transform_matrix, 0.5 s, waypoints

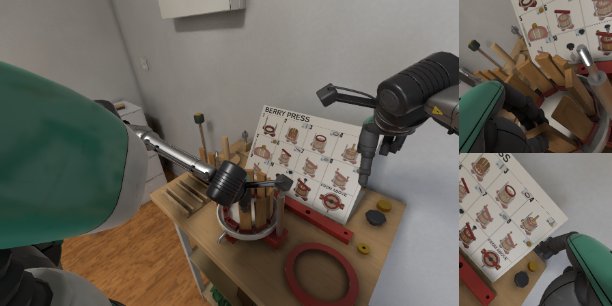R 559 -262 293, 0 0 -100, 100 -1 0, 96, tips 15 -12 123, 23 106 124, 6 106 125, -10 40 66, -21 39 60. L 465 -17 156, 9 1 -100, -90 -42 -9, 7, tips 15 -35 124, 25 -55 126, 5 -57 125, -10 -43 56, -22 -42 51. Base. Camera 119 -205 580, 71 44 -54, 47 -88 -10
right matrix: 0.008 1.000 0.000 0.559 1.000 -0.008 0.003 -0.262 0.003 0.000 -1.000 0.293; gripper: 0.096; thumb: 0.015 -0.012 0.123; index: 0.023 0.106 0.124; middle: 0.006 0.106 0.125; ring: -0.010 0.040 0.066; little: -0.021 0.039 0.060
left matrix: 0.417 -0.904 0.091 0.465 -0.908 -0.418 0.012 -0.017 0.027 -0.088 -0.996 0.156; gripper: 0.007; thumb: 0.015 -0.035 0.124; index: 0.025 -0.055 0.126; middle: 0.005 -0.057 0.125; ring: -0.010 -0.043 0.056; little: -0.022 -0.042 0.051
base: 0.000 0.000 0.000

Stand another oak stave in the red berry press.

left matrix: 0.417 -0.904 0.091 0.465 -0.909 -0.418 0.012 -0.018 0.028 -0.088 -0.996 0.153; gripper: 0.020; thumb: 0.014 -0.027 0.124; index: 0.024 -0.066 0.126; middle: 0.007 -0.067 0.125; ring: -0.010 -0.042 0.058; little: -0.022 -0.041 0.053
